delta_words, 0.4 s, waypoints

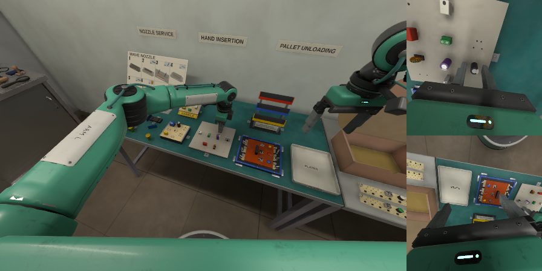R 355 294 291, 0 100 0, -100 0 1, 110. L 94 532 533, 0 100 0, 35 0 94, 34. Camera 564, 0 74 67, 100 0 0

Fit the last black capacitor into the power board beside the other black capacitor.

R right 0 tipaway 0 L right 0 ccw 1 close 23
